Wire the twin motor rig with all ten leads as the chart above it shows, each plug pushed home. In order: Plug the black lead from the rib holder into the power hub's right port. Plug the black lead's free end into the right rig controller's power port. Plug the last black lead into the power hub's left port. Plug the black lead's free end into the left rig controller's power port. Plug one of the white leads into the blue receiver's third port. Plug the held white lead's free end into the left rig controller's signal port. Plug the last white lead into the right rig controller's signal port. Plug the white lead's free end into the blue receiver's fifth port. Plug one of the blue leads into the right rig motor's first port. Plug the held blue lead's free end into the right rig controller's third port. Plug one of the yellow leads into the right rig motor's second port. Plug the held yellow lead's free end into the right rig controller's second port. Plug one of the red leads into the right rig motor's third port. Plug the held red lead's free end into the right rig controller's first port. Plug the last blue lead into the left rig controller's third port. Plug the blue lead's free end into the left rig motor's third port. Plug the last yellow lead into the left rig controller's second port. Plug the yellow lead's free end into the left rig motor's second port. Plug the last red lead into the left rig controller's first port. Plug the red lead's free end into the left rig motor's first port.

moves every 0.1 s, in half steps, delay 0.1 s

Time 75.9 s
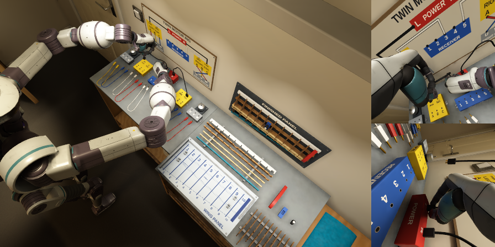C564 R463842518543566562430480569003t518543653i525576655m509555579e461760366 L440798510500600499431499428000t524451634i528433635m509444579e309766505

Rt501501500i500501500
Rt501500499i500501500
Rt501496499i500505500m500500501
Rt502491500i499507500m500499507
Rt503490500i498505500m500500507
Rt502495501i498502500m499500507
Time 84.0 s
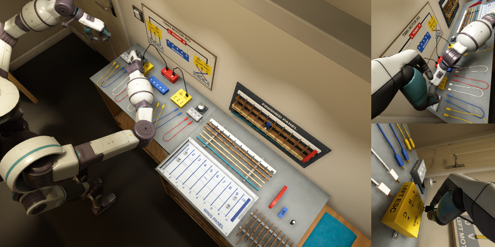C564 R422842539545566560431483570004t522540653i524572655m509556579e441797379 L376773513500600499400500498007t524462633i527422635m508446593e244757507

R495504504
hold
R500504500
R500504500
R500508500
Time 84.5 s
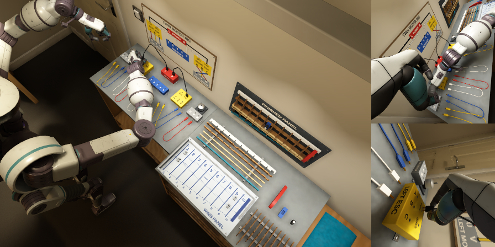C564 R422843539544566561430483569004t522540653i524572655m509556579e441797379 L376773513500600499400500498007t524462633i527422635m508446593e244757507

R500508500
R501512498
R501514498
R502512499
Rt505510498
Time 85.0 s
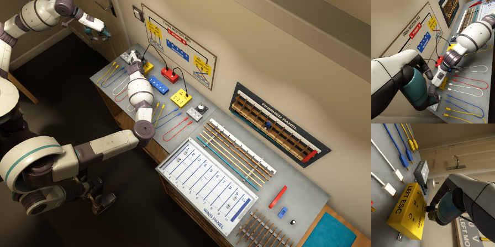C564 R422844539544566561430482569003t519540653i524572655m509556579e441798379 L376773513500600499400500498007t524462633i527422635m508446593e244757507

hold
hold
hold
hold
hold
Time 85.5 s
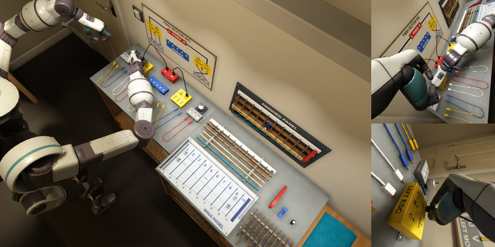C564 R422844539544566561430482569003t520540653i524572655m509556579e441798379 L376773513500600499400500498007t524462633i527422635m508446593e244757507

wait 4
R500508500t506514496i502487496m500500501
Rt507526491i504476490m500499502
R500510500t509539482i508463481
Rm500500501
R501512502t509539482i508462480m500501499 L501500502
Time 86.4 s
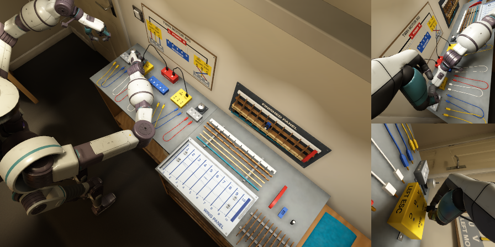C564 R422844539544565561430482569001t520542652i524572655m509555580e441798379 L376773513500600499400500498007t524462633i527422635m508446593e244757507

R501514502
R500518500t510538483
R502522499
R502526499
R504526501
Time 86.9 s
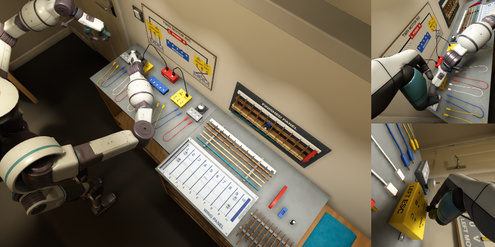C564 R422845539544565562430482569001t518543652i524572655m509556579e440799379 L376773512500600499400500498007t524462633i527422635m508446593e244757507

hold
R504526501t508537483i508460479m500500499
hold
R502522501
R501502502
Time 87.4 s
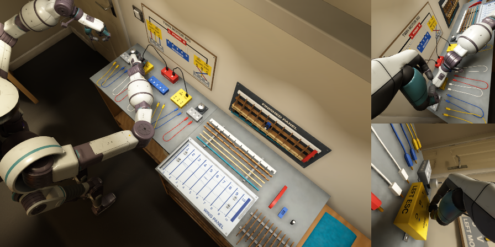C564 R422847539544566561430482569000t515544651i525572655m509556578e440800379 L376773513500600499400500498007t524462633i527422635m508446593e245757507

R498494501
R498492501
hold
R500494500500500500500
Rt511538483
Rt509529489i505470486
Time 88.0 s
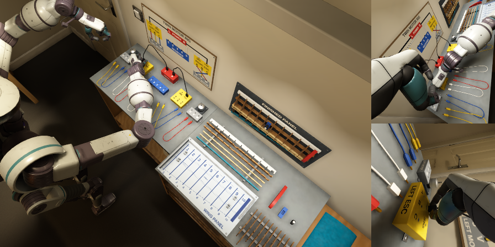C564 R422847539544566561431483570000t516543652i525572655m509556578e440799379 L376773513500600499400500498007t524462633i527422635m508446593e245757507

Rt503510497i501489496
Rt499500500i500501500
Rt499500500
Rt499501499i500501500
Rt500501499i500501500
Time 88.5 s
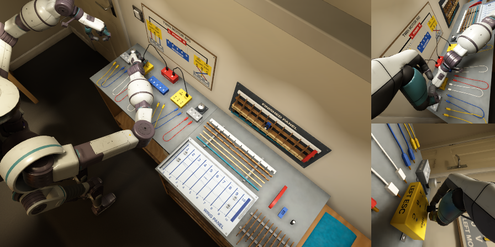C564 R422846539544566561431482570005t516540652i525574655m509556578e440799379 L376773513500600499400500498007t524462633i527422635m508446593e245757507

Rt500499499i500502500
Rt502495500i499507499m500499504
Rt505494501m500498508
Rt505496501i499505500m500498509
Rt503499501m500499509
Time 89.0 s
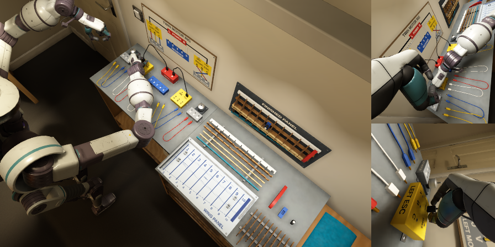C564 R422846539544566561430482570012t520534653i524581654m509554586e440799379 L376773513500600499400500498007t524462633i527422635m508446593e245757507

Rm500500503
Ri499499500m500500503
Rt501501500m500501503
hold
R498500501503496503500
R501498502505492509500
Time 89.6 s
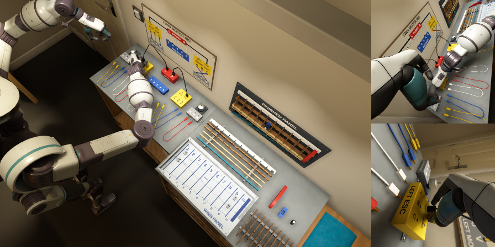C564 R421846539543566562430481569012t521535653i523581655m509554592e440799379 L376773513500600499400500498007t524462633i527422635m508446593e245757507

R502488501
R502476501
R498474501
R498474501
hold
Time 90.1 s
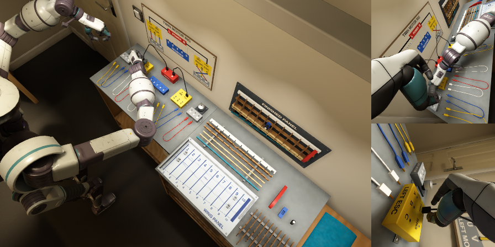C564 R421841540540566564429478567012t521535653i523580655m509554592e443794379 L376773513500600499400500498007t524462633i527422635m508446593e245757507

hold
hold
hold
R504498501502500501500t500501500i500499500
R506496500t500504500i500495500
hold
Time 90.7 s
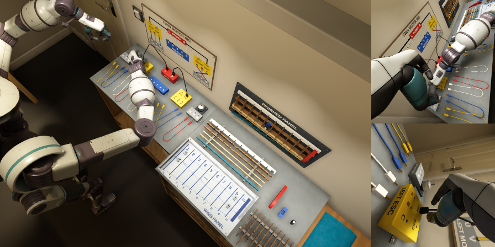C564 R422840540539566564429477567011t521536653i523580655m509554592e443793379 L376773513500600499400500498007t524462633i527422635m508446593e245757507

Rt500504500i501495500
Rt500504500i501495500
Rt500504500i501495500
R499500498t500504500i500495500
R501500498t500504500i500495500
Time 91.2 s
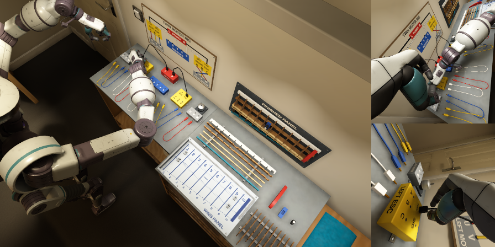C564 R422840540539566564429477567001t521542653i524572655m509554593e443793379 L376773513500600499400500498007t524462633i527422635m508446593e245757507

R501500498t500504500i500495500
Rt500504500i501495500
R500506500t500504500i501494499
R500510500t500505500i501494499
R498514499t500506500i500496499
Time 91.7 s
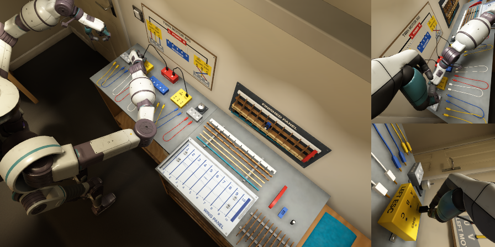C564 R422841539539566564429477567000t521546654i525567656m509554593e443794378 L376773513500600499400500498007t524462633i527422635m508446593e245757507

R499518498t501508497i501490497
R499520498t504524491i505473490m500500497
R501520498t507537482i508459479m500499496
R501522498t507541480i509457476
R503526497m500500496
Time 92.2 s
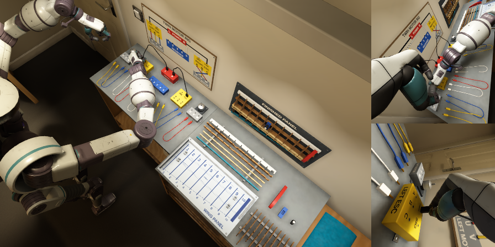C564 R422842539539565565429477566000t520551652i525564655m509554589e443795378 L376773513500600499400500498007t524462633i527422635m508446593e244757507

R503528495m500500496
R503528495i509458476m500500496
R504528499m500500496
R503528503m500500496
R503522503m500500496
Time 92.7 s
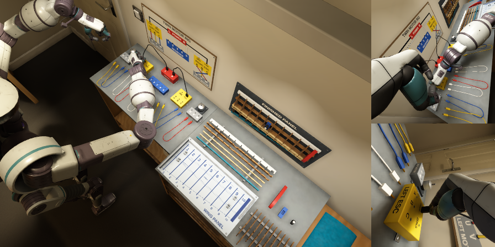C564 R422842539539565565429476566000t519552652i525565655m509554583e443796377 L376773512500600499400500498007t524462633i527422635m508446593e244757507

R502516501m500501497
R502512501m500501498
R503508503m500501498
R502508501m500501499
R501508502m500501499
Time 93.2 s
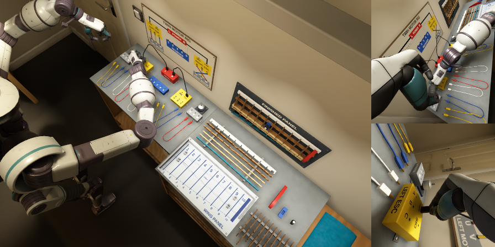C564 R422841539539565565429477566000t519552652i525565655m509555579e443795378 L376773513500600499400500498007t524462633i527422635m508446593e245757507

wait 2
Rt507537481i509458477
Rt506525488i506471485m500499503
Rt503501497i501496496m500498509
Rt502484501i498518501m500499509
R500508500t502480502i498518500m500500508
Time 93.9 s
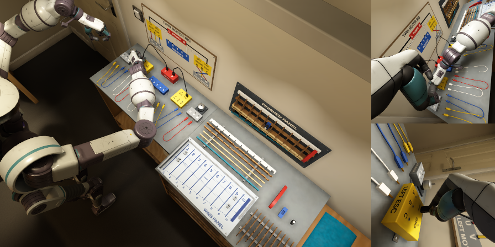C564 R422842539539566564429477567000t519549651i525569654m509554586e443795378 L376773513500600499400500498007t524462633i527422635m508446593e245757507

Rt504480503i498518500m500500507
Rt502487501i499506499m500500503
Rt501498500i499500500m500500503
Rt499503499i500498500
Rt499504500i500498500
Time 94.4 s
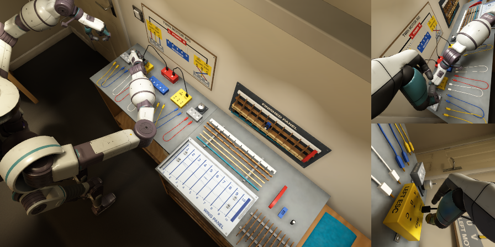C564 R422842539539566564429477567017t522531653i523583655m509554593e443795378 L376773513500600499400500498007t524462633i527422635m508446593e245757507

hold
Rt500501500
R498498499t500501500
R491490490
R482480480
R471468465
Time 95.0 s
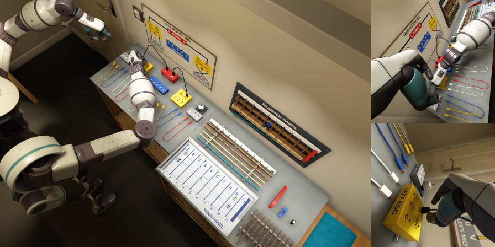C564 R420840537539566564429477567014t521534653i523582655m509554593e444796376 L376773513500600499400500498007t524462633i527422635m508446593e245757507

R462460451
R457460432
R453462418
R458462410
R466462408
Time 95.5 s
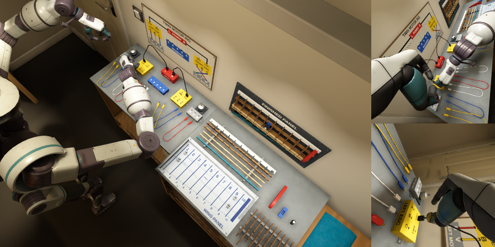C564 R409829518539566564429477567014t521534653i523582655m509554593e448803361 L376773513500600499400500498007t524462633i527422635m508446593e244757507

R484466405499500498500
R504468403
R527472402498500499500
R545474405 L501502498
R552476409498500499500e541454406 L500516494501504502500
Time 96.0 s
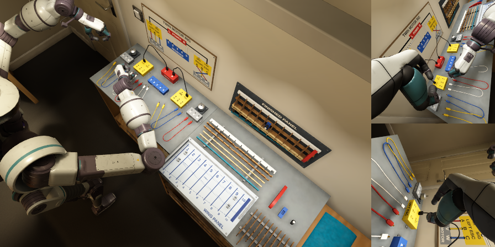C564 R412821492540565564429479567014t521534653i523582655m509554593e456801338 L376773513500600499400500498007t524462633i527422635m508446593e244757507

R555478411498500499500 L501534489501510502500
R557478410497500497500 L503554482500518500500
R557480410 L503570476500524500500
R557478410496500499500 L503584470500528500500e496526495
R557478410496500499500 L504592465500532500500e498528494
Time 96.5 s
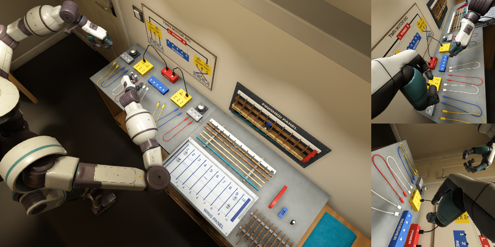C564 R426815468542566563428481567014t521534653i523582655m509554593e464788312 L377788507499600500401499516007t524462633i527422635m508446593e243763506

R557476410498500499500 L504598465500532500500e503534495
R557480410498500499500 L504600465500532500500e509538495
R557478412497500497500 L504600465500532500500
R556476414 L504596465500534500500
R550482422498500499500 L506600465499534502500
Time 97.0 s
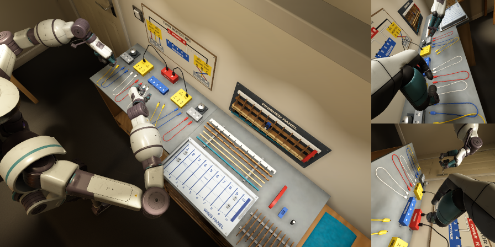C564 R441808444544566562428484568014t521534653i523582655m509554593e464771284 L378815498499600500411499545007t524462633i527422635m508446593e245773504

R543484435 L507600467501532502500
R535488450 L504600472500526500500e519536494
R526490463498500501500 L503598476500522500500e515534493
R515494479 L502590485500514500500e512534492
L500578494500506500500e508530491
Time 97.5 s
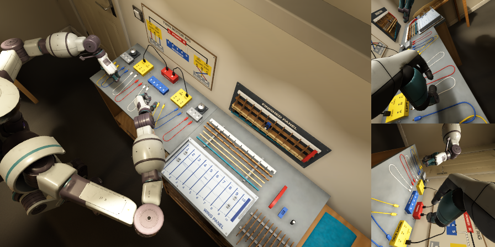C564 R449805432544566561428485568014t521534653i523582655m509554593e460762271 L379841490499600500424499564007t524462633i527422635m508446593e250784503

L500558500500502500500
L501538502
L500520500
hold
hold
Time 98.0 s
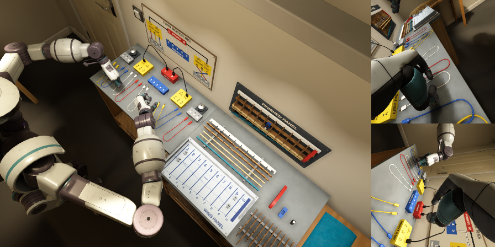C564 R449805432544566561428485568014t521534653i523582655m509554593e461762271 L378850490499600500424499565007t524462633i527422635m508446593e251788501

hold
hold
L498514501
L496530499
L495542497499500498500
L495542497
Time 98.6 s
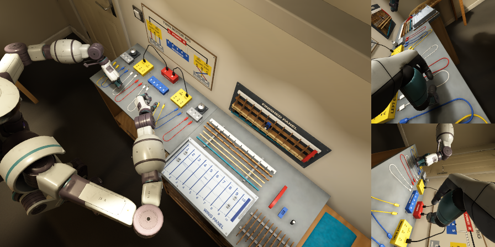C564 R449805432544566561428485568014t521534653i523582655m509554593e461762271 L378854490499600500424499565007t524462633i527422635m508446593e250790501

L496534499
L498524501
hold
L500504500
hold
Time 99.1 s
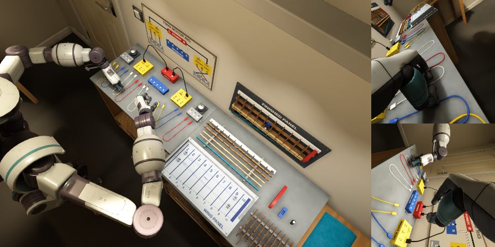C564 R449805432544566561428485568014t521534653i523582655m509554593e461762271 L377861490500600500424500565007t524461633i526423634m508446593e250792500

Lt500499500i499500501
Lt500498500
Lt500495500i500504501
hold
L498504501t500496500i500504501
Lt500497500i500504501
Li500504501
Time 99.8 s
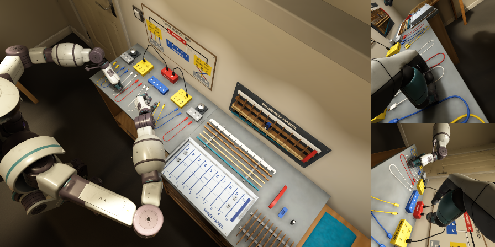C564 R449805432544566561428485568014t521534653i523582655m509554593e461762271 L378860489500600500424500565000t524456633i527428635m508446593e250792500

Lt500497500i500504501
Lt500497500i500504501
Lt500496500i500504501
Lt500496500i500504501
Lt500496500i500504500
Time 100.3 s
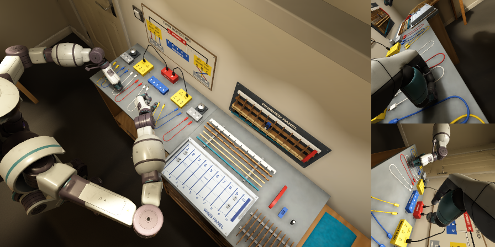C564 R449805432544566561428485568014t521534653i523582655m509554593e461762271 L378860489500600500424500565000t524452633i528434635m508446593e250792500

Lt500496500i501504500
Lt500495499i501504499
Lt500500499i500501500
Lt500497498i500503499m500500498
Lt500496497i500504498m500501496
Lt501492496i501507497
Lt502488494i502511494m500500496
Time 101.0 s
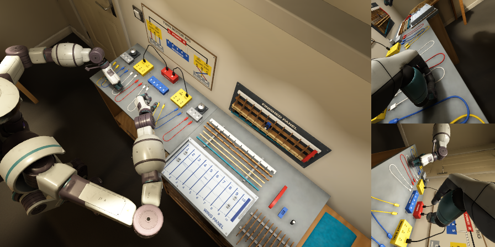C564 R449805432544566561428485568014t521534653i523582655m509554593e461762271 L378860489500600500424500565000t524451634i528435635m508446590e250792500

L499502502t502485492i503513492m500500496
L499494502m500500496
L501484504502496499500m500500496
L508474506500492500500m500500496
L516466510500484500500m500500496e502482506
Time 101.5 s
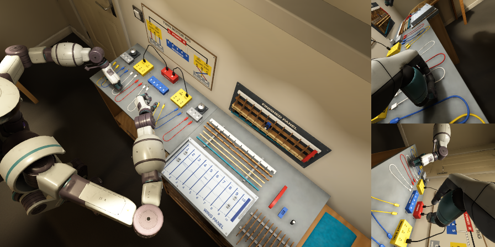C564 R449805432544566561428485568014t521534653i523582655m509554593e461762271 L378858490500600500423500564000t524450634i528435635m509446584e250791500

L524456516500476500500m500500496e502478508
L530446522500470500500m500499497e505478509
L534442523500466500500
L537436525499462498500m500498499
L537434526499462498500m500499499
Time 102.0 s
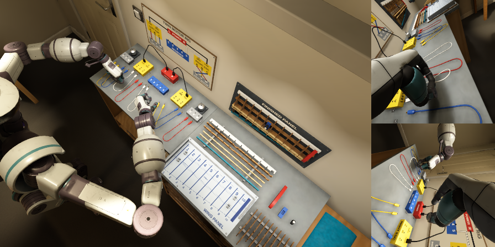C564 R449805432544566561428485568014t521534653i523582655m509554593e461762271 L385845495499600500409499542000t524450634i528435635m509445579e251785502

L537436526502462499500
L537436525502462499500
L537436525500462500500
L535434525500464500500
L535434525502464499500e531476512
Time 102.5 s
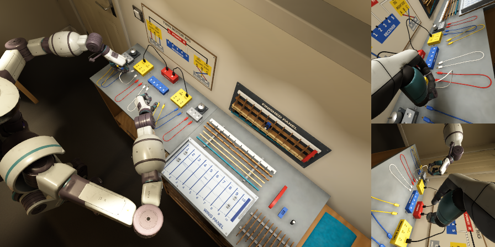C564 R449805432544566561428485568014t521534653i523582655m509554593e461762271 L395827503499600499400499507000t524450634i528435635m509444579e258781505

L535438525502464499500e533476511
L534440523500462500500
L531442520500462500500
L526444517502464499500
L519444515502464499500
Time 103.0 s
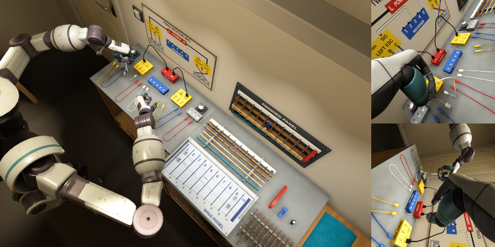C564 R449805432544566561428485568014t521534653i523582655m509554593e461762271 L404811509499600499404499473000t524450634i528435635m509444579e267776508

L516448510502464499500
L510450505500464500500
L510454499500462500500
L512456492502462501500e542478506
L519454480501466502500e552474505
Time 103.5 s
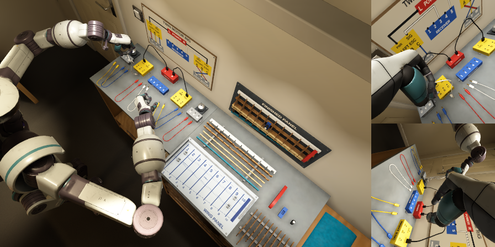C564 R449805432544566561428485568014t521534653i523582655m509554593e461762271 L408798511500600499419499442000t524450634i528435635m509444579e276771509

L526444469501472502500
L536432460502480501500
L546426451
R496504507 L552430445
R491508519 L552446445e577468492
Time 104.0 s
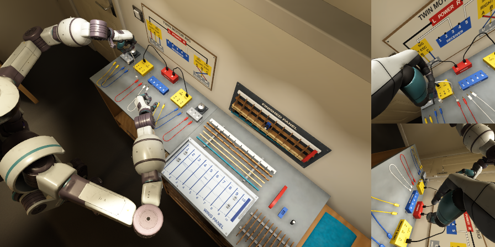C564 R449805432544566561428485568014t521534653i523582655m509554593e461763271 L417780501500600500431500428000t524450634i528435635m509444579e295764509

R484516538 L551470447e567478488
R477520555 L548488450e561488486
R467526572499500498500 L544498458e552496486
R462532582 L536502466e543498489
R461532587e511556599 L527500473
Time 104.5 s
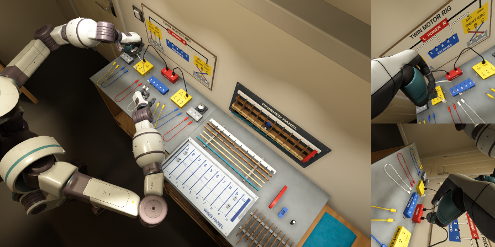C564 R443811446544566561428486568014t521534653i523582655m509554593e465773289 L430775488499600500431499428000t524450634i528435635m509444579e311760506

R459534587500502500500e506552598 L518500478
R462530582e500550592 L512500486
R465528573500500500500e496546583 L508502491
R474520558
R481516541 L501500498
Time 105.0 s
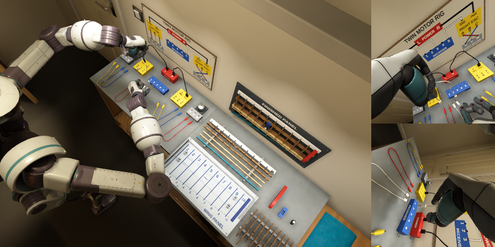C564 R433819467544567560428486568014t521534653i523582655m509554593e465785312 L434775484499600500431499428000t524450634i528435635m509444579e315760504

R487510525
hold
hold
hold
hold
